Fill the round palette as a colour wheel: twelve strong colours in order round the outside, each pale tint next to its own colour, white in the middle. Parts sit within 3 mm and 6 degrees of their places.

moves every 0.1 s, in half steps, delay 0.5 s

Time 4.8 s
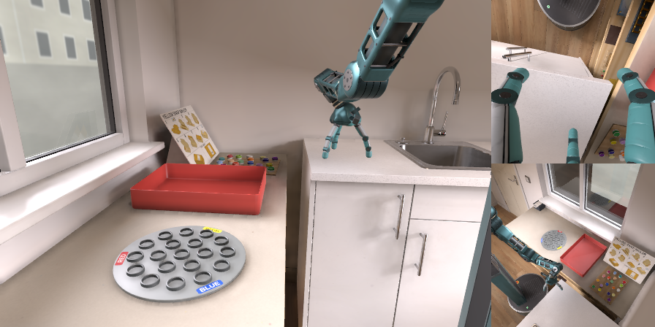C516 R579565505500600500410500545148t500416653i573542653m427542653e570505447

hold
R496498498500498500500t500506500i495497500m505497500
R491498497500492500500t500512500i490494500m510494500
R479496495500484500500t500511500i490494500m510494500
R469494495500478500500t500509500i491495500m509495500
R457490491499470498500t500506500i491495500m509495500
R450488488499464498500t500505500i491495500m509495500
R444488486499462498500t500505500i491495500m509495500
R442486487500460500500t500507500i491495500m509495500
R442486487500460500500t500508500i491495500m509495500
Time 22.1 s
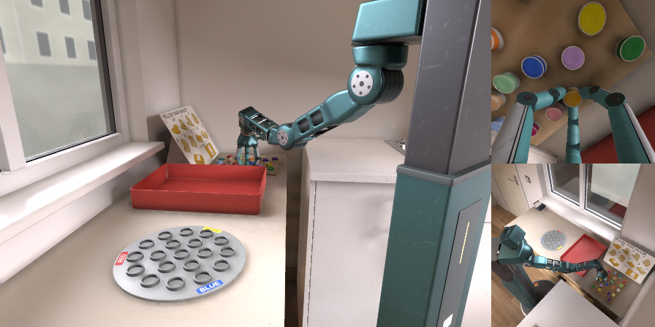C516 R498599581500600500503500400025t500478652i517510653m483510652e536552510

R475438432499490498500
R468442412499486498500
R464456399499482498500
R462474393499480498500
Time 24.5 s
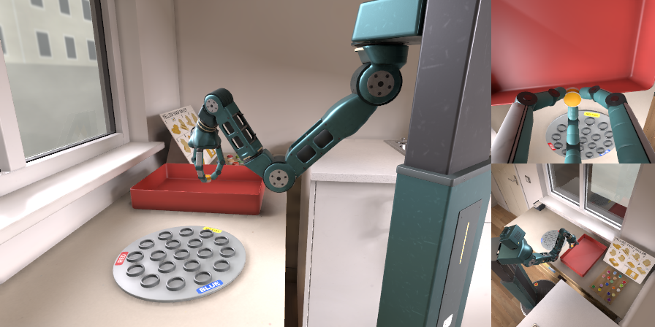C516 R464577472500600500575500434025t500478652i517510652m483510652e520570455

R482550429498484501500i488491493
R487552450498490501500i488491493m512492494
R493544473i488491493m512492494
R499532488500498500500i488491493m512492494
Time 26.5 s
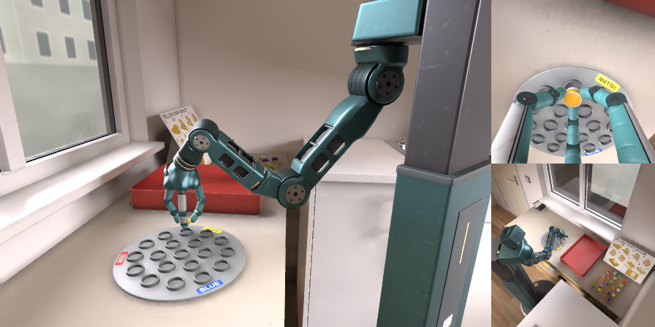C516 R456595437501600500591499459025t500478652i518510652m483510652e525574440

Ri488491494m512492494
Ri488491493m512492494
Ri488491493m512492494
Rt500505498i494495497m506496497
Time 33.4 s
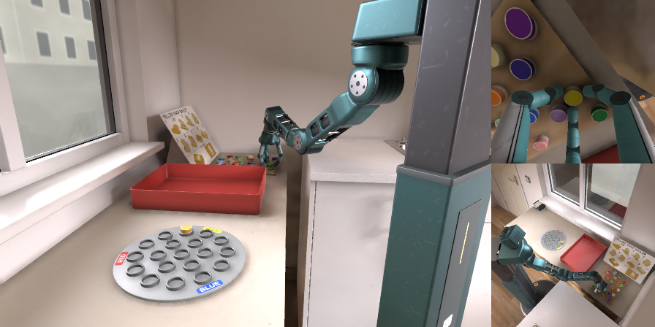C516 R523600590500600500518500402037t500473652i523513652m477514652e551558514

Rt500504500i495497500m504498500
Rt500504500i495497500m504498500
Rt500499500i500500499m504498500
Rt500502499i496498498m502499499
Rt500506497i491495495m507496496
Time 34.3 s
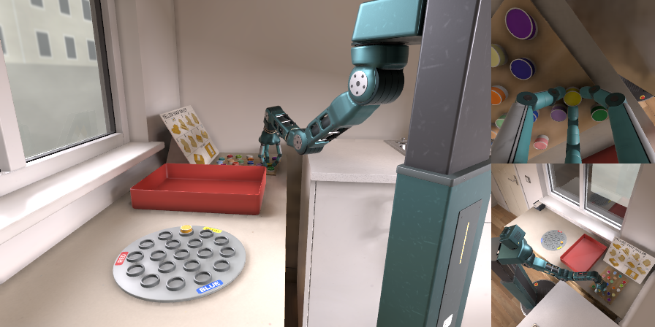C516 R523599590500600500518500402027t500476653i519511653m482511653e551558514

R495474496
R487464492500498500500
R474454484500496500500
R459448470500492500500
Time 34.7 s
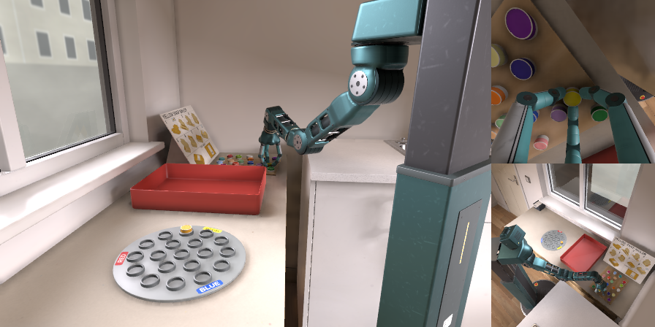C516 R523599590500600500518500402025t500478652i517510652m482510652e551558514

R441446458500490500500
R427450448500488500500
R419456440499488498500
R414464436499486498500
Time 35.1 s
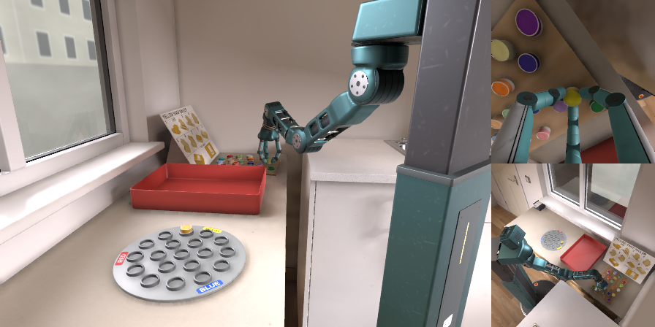C516 R521592589500600500519500402025t500478652i517510652m482510652e550556515

R413472431500484500500
R415480430498484501500
R414488426498484501500t500508497i491493496
R416492425498484501500
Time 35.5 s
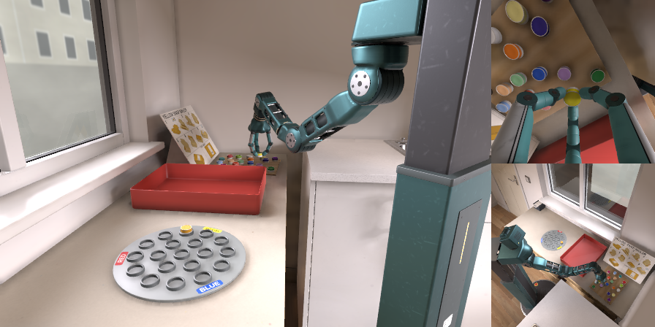C516 R507582579500600500527500404025t500478652i517510652m482510652e542555511

R421496421500484500500
R423498417500484500500
R428500414500484500500i491493496
R433500410498484501500i491493495m508495496
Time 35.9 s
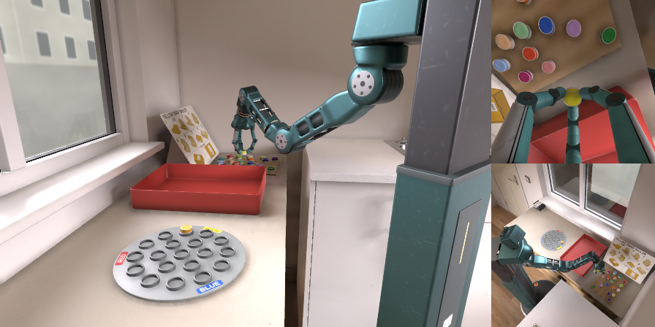C516 R489578564500600500537500407025t500478652i517510652m482510652e532555505

R438500404498484501500i491493495m508495496
R446500401500484500500i491493495m508495496
R452500397500484500500i491493496
R460500394499484498500i491493496
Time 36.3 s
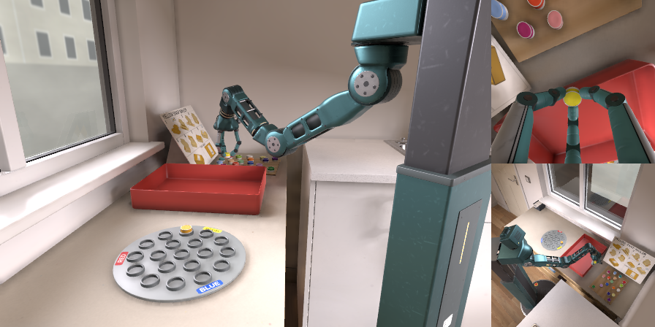C516 R474577548500600500548500412025t500478652i518510653m482510652e524556496

R468500391497484500500i491493496
R476498392498484501500i491493495m507495496
R485500391500484500500i491493495m507495496
R493500388500484500500i491493495m507495496
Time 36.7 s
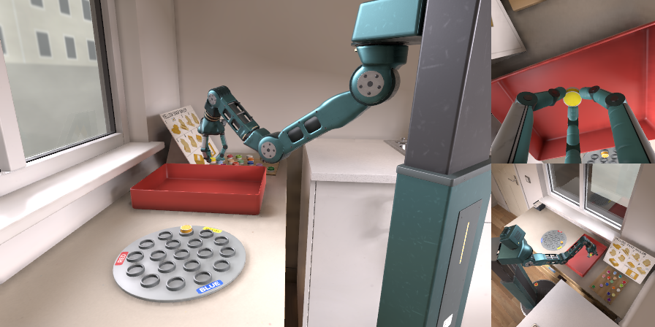C516 R462577527500600500557500418025t500478652i517510652m482510652e519558486

R499500386499484498500i491493496m507494497
R504498387498484501500i491493496m507494497
R510500388500484500500i491493496m507494497
R517500388499482498500t500509496i490492495m508494496
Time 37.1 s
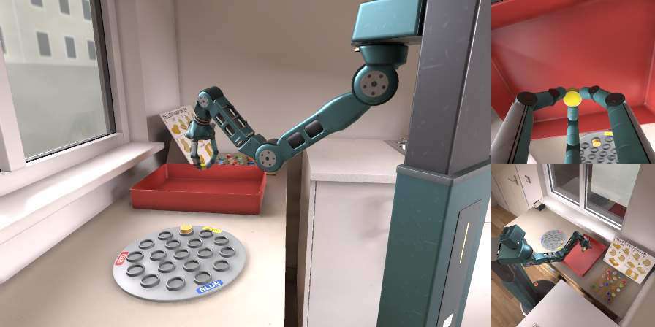C516 R457577505500600500566500425025t500478652i517510653m482510652e516562474

R520500389499482498500t500508496i491492495m507494496
R523502389497480500500i490492495m508494496
R524508391498480501500t500508497i491492495m507494496
R527516391500480500500i490492495m508494496
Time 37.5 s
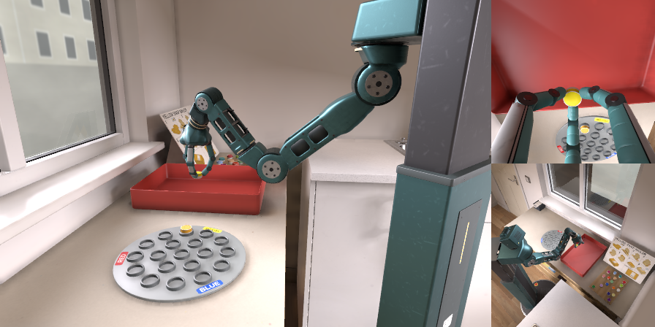C516 R458577482499600500575501433025t500478652i517510653m482510652e517566462

R527526396499482498500i491492495m507494496
R527538403499482498500i491492495m507494497
R524546420499484498500i491492495m507494497
R518550439500486500500i491492495m507494497
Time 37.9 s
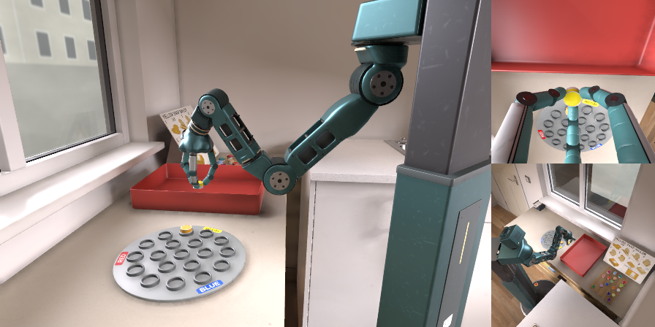C516 R462578459499600500583500444025t500478652i517510653m482510652e520570450

R510546462i491492495m507494496
R506540481498496501500i491492495m507494496
R503526493i491492495m507494496
Ri491492496m507494497
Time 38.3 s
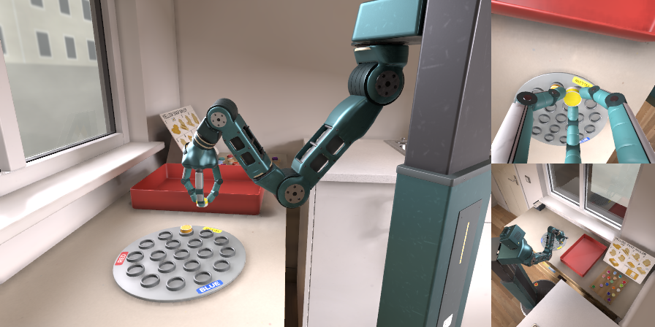C516 R468585439500600500589500455025t500478652i517510653m482510652e527576440

Ri491492496m507494497
Ri491492495m507494497
Ri491492495m507494496
Ri491492495m507494496
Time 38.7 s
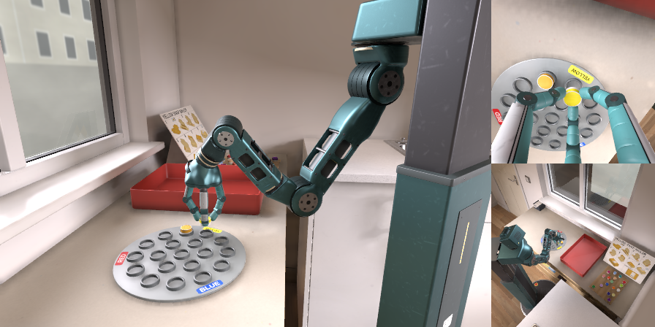C516 R470593434500600500591500459025t500478652i517510653m482510652e533579439

R501502502i491492495m507494496
R501512502502500499500i491492495m507494497
R502524503i491492495m507494497
R503526500i491492495m507494497
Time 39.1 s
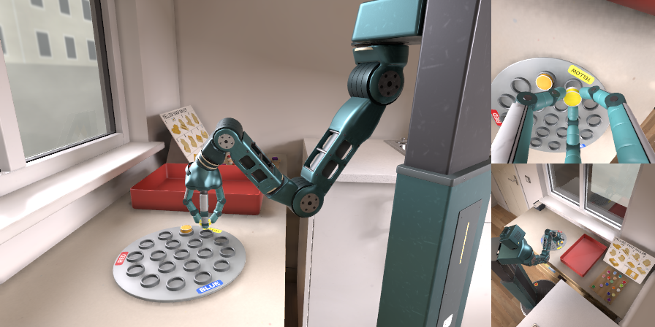C516 R470593434500600500591500459025t500478652i517510653m482510652e533579439

R503524500i492492495m507494496
R500516500i492492495m507494496
R501512502i492492495m507494496
Ri491492495m507494496
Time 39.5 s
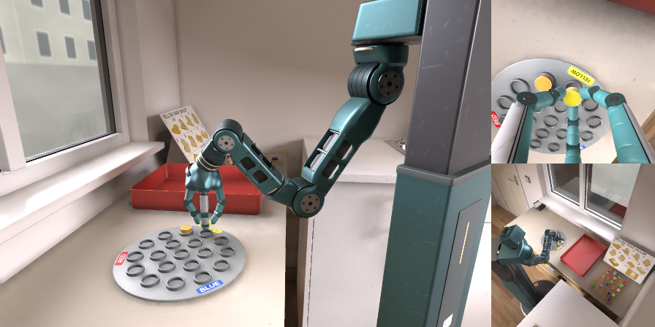C516 R470595434500600500591500459025t500478652i517510653m482510652e535580439

Ri491492496m507494497
R500502500t500509496i490491494m508493496
Ri491491495m507494497
Rt500507497i492493496m506495497
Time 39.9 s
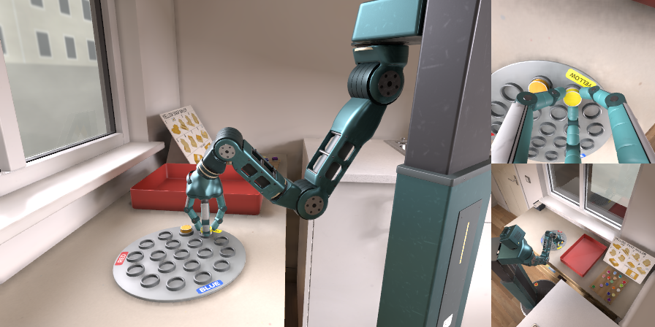C516 R470599434500600500591500459025t500478652i517510653m482510652e537582440

Rt500502499i497498499m502498499
R500500500t500499500i501500500m499500500
Rt500499500i501501500m499501500
Rt500498500i502501500m498501500
Rt500498500i502501500m498501500
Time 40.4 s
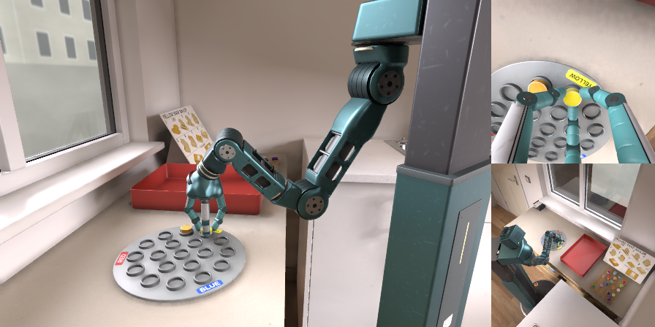C516 R470599434500600500591500459025t500478652i517510653m482510652e537582440

Rt500497500i503502500m497502500
Ri504502500
Rt500499500
Rm498501500
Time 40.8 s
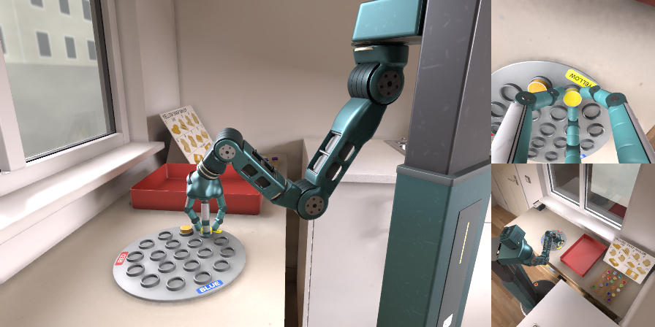C516 R470599434500600500591500459028t500476652i519511653m481511652e537582440

R500498500
R500490500i500500499
R500482503
R496468508500502500500
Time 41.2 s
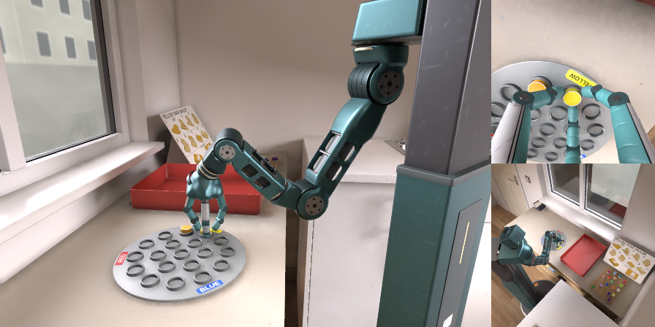C516 R470599434500600500591500459035t500473652i523513653m478513652e537582440

R494458516500504500500
R490444531500510500500
R484440547500514500500
R478438569500520500500
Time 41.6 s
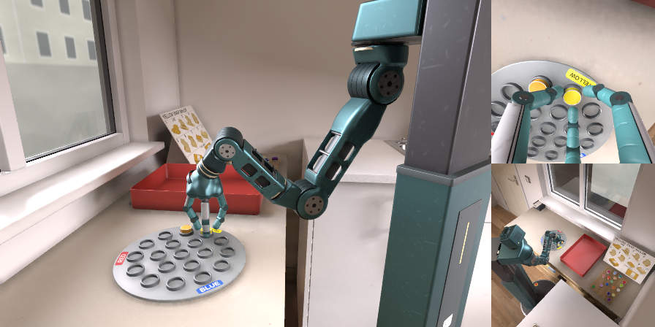C516 R470597434500600500591500459037t500473652i523513652m477513652e536581440

R471446588499526498500
R469458602499530498500
R468470608500530500500
R472484610503530500500
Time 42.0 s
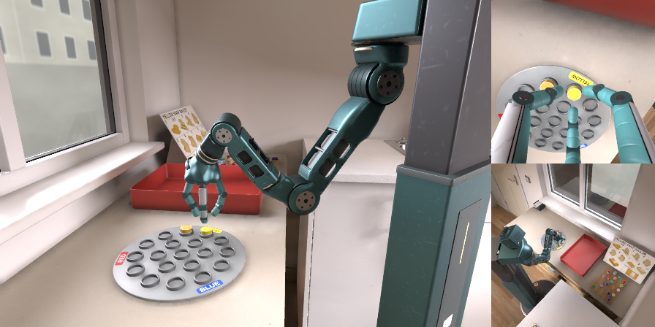C516 R468587440500600500588500453037t500473652i523513652m477513652e529577441

R473494612503530500500
R477498614500530500500
R481500613500528500500
R487500614501528502500
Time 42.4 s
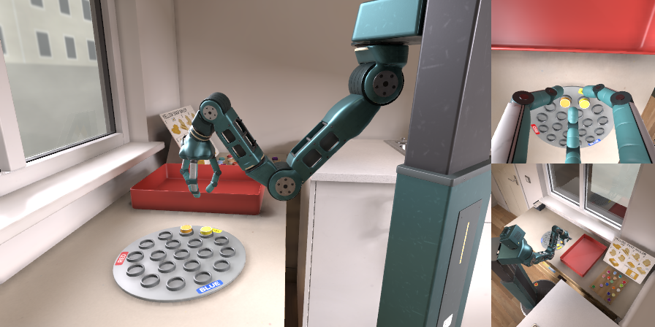C516 R462578460500600499578499437037t500473652i523513652m477513652e519569450

R492500615501528502500
R502500615501528502500
R510498615501528502500
R520500613503528500500
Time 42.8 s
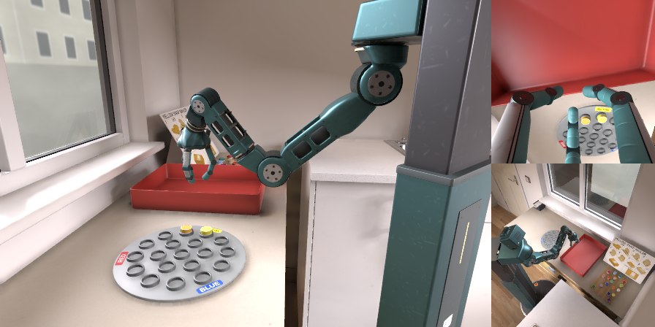C516 R457577483501600499563499422037t500473652i523513652m477513652e515564461

R531498610503528500500
R542500605500528500500
R552498603500528500500
R563500597500528500500
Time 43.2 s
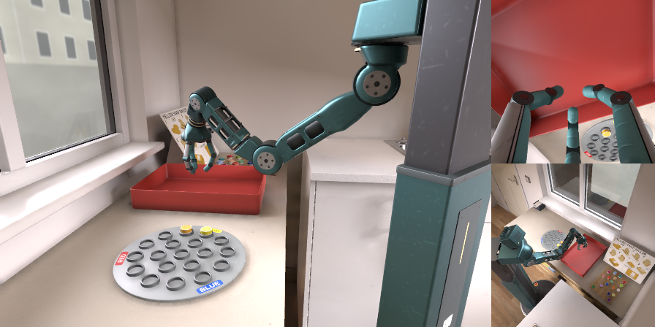C516 R456577506500600499546499411037t500473652i523513652m477513652e514559473

R571500592503528500500
R577500586502528499500
R582500579500528500500
R587500576500528500500
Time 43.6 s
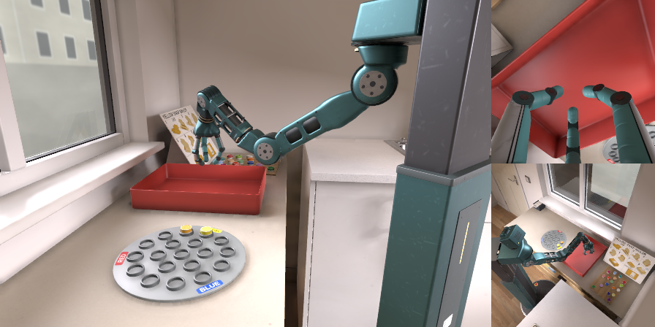C516 R464577528500600499527499404037t500473652i523513652m477513652e517556485

R591500571502528499500
R595504566502528499500
R595508563500528500500
R596518560500528500500
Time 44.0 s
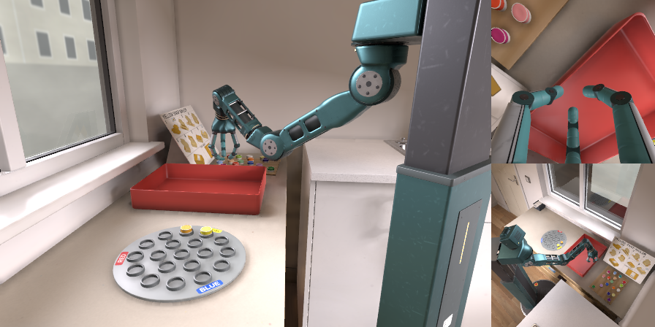C516 R479577546500600500508500400037t500473652i523513652m477513652e523556495

R596524557500528500500
R591536554502526499500
R582542548502524499500
R566550535499518498500
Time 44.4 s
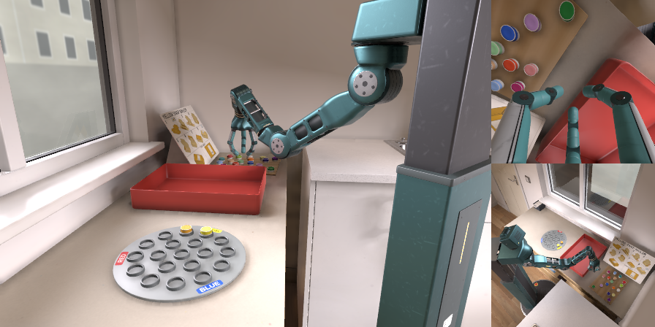C516 R498578560500600500488500401037t500473652i523513652m477513652e532558502

R547548526500512500500
R526544513502506499500
R512532506502504499500
R501516502
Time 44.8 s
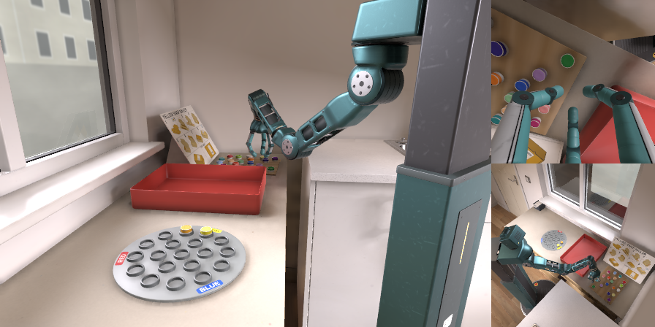C516 R517585572500600500469500405037t500473652i523513652m477513652e542561507

hold
hold
hold
R500510500
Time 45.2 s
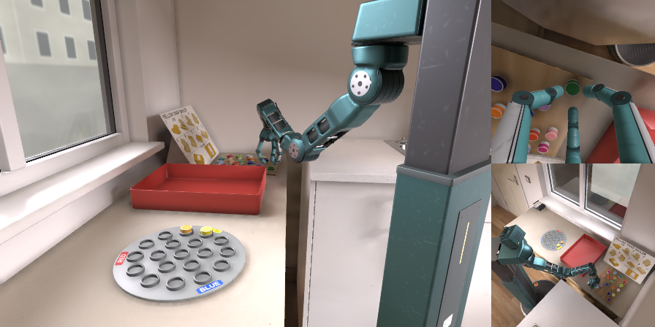C516 R524593575500600500464500407037t500473652i523513652m477513652e547564507

R502520499
R502524499
R501520502
R501514502
R500510500
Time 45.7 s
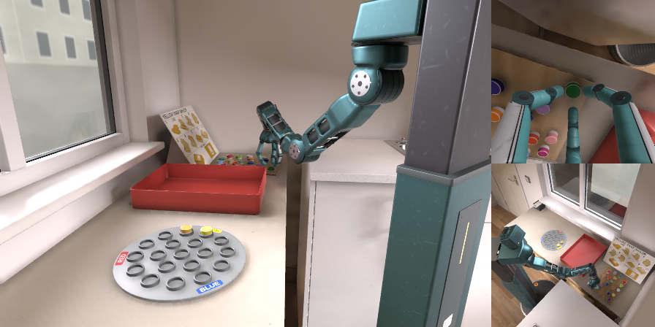C516 R524595576500600500463500407037t500473652i523513652m477513652e547564506

hold
hold
hold
Rt500505500i496498500m503498500
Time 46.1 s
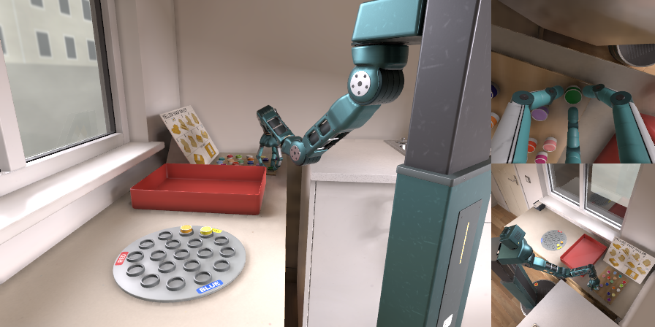C516 R524599576500600500463500407037t500473652i523513652m477513652e547565506

hold
hold
Rt500505500i496498500m503498500
Rt500500501i500500501m503498501
Rt500499500i501500500
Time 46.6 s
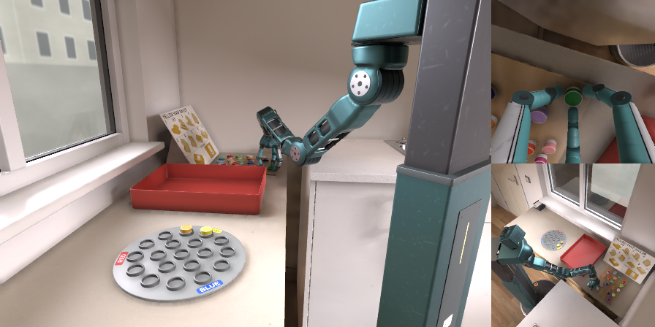C516 R524600575500600500463500407036t500474652i523513652m477513652e547565505

Rt500503499i497498499m501499500
Rt500507497i492495496m506497496
Rt500510496i489493495m509495495
hold
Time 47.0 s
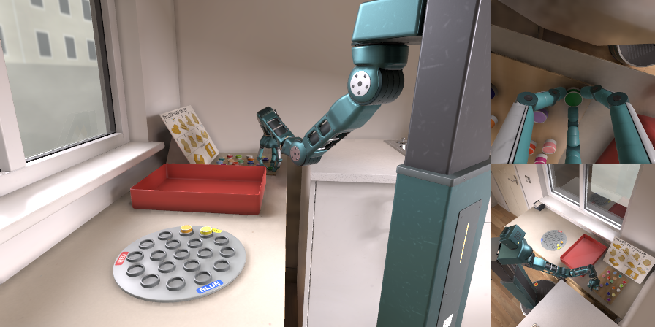C516 R524599576500600500463500407028t500478653i520512653m481511653e547565505

R500494500t500508497
R499486498
R495472496500498500500
R490462492
R479450488500494500500
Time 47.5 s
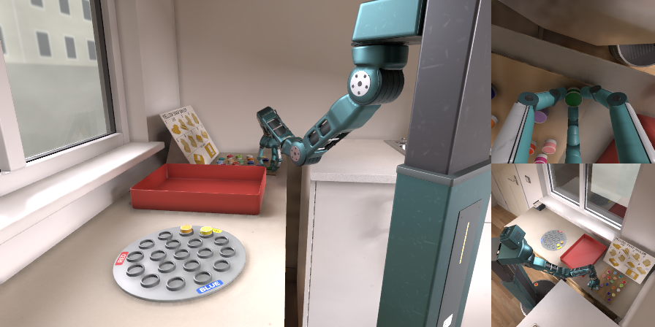C516 R524600576500600500463500407025t500480652i519511652m482511652e547565505

R465442478500490500500
R446440465500484500500
R428442453500478500500
R417450443500474500500
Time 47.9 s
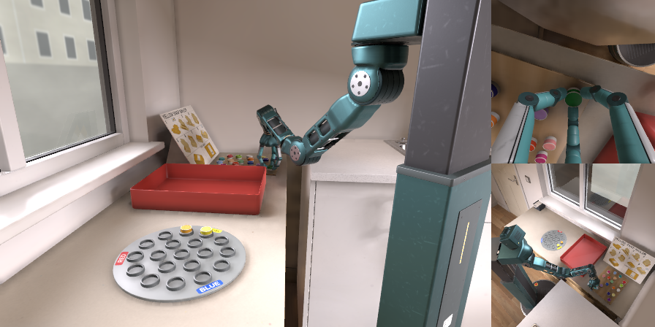C516 R523596575500600500464500407025t500480652i519511652m482511652e546564506

R411464438498472501500
R407476433498472501500
R408486430500472500500
R409494429500472500500
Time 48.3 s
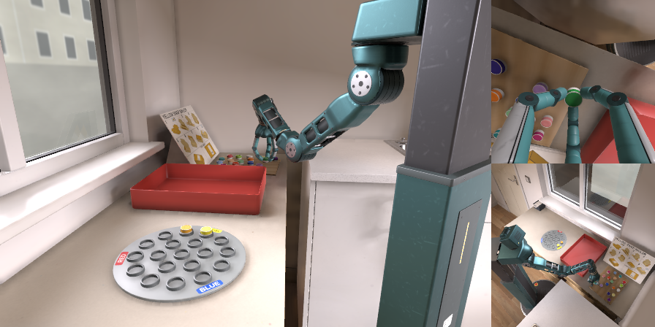C516 R515584570500600500472500404025t500480652i519511652m482511652e540561505

R410498426500470500500
R413500424498470501500
R416500422498470501500
R418500418498472501500i489495496m508496497
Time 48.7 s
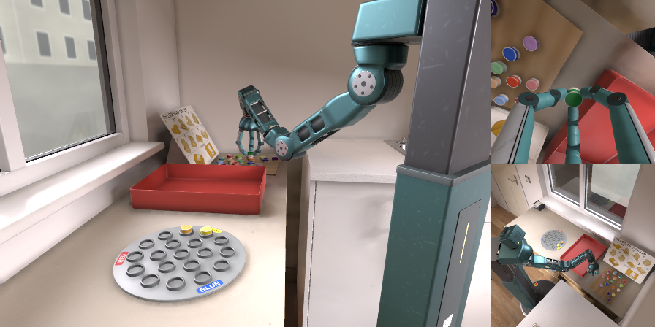C516 R497577557500600500491500400025t500480652i519511652m482511652e530559499

R425500413500472500500i489495496m508496497
R430500407500472500500i489496496m508496497
R437500403500470500500i489496495
R446500398500470500500i489496495
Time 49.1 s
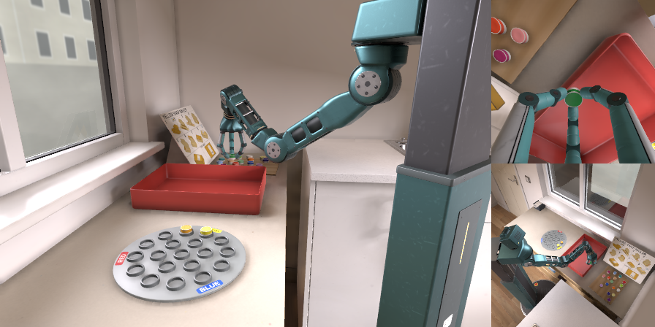C516 R479577541500600500512500401025t500480652i519511652m482511652e522558491

R456500394498472501500i489496495
R467500389498472501500i489496496
R479500386498472501500i489496496m508496497
R490500385500472500500i489496496
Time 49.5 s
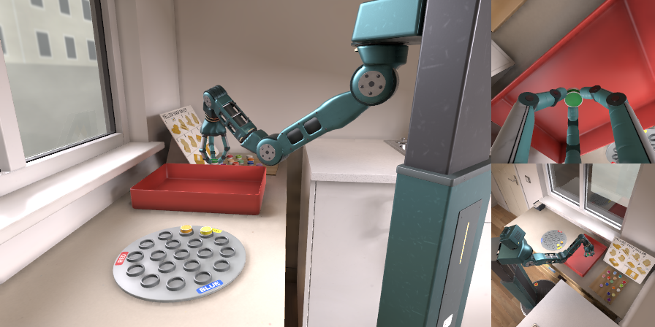C516 R463577523500600500532500405025t500480652i519511652m482511652e516558480

R500500385500472500500i489496495m508496497
R510500385500470500500i489496495
R519500387497470500500i489496495
R527500388497470500500i489496495
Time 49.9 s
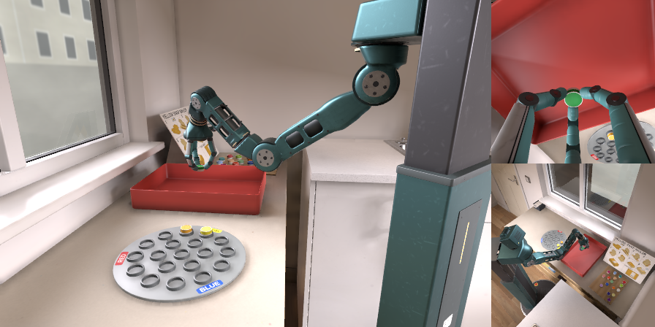C516 R455577501500600500551500414025t500480652i518511652m482511652e514561469

R533500389499472498500t500509496i488496494m508496496
R537500392500470500500t500510496i487495494m510495495
R542502393500470500500t500511495i486494493m511494494
R546506395499470498500i486495493m511494495
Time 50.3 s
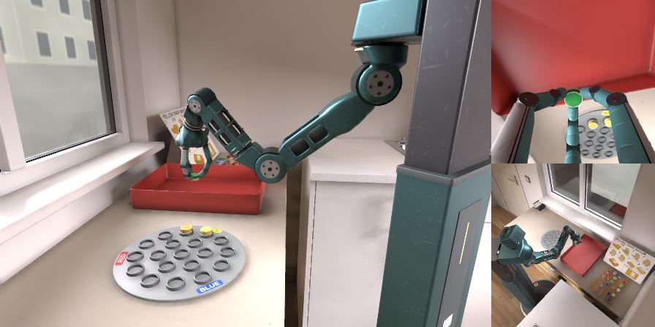C516 R456577477500600501567501426025t500480652i518511652m482511652e516566457

R549510395499468498500i485494493m511494495
R550516397499468498500i485494493
R551520399499468498500t500508497i489497496m507496497
R552526403499468498500i489497496
